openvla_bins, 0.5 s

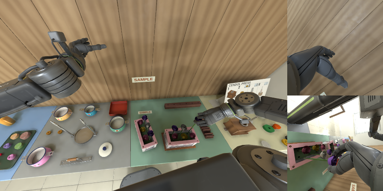R 294 129 508, -28 27 92, -82 43 -37, 30, tips 13 17 104, 20 59 106, 5 60 105, -9 34 54, -18 33 49. L -181 -191 352, 55 -60 58, 84 41 -37, 81, tips 13 10 103, 18 -89 104, 3 -90 105, -11 -90 102, -24 -88 86. Base. Camera 726, 0 -67 -74

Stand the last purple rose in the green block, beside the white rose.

128 132 132 128 128 128 86 128 128 128 128 128 128 128 128 128 128 128 128 128 128 128 128 128 128 128 128 128 255 128 128 128 128 128 128 128 128 128 128 128 128 128 128 128 128 128 128
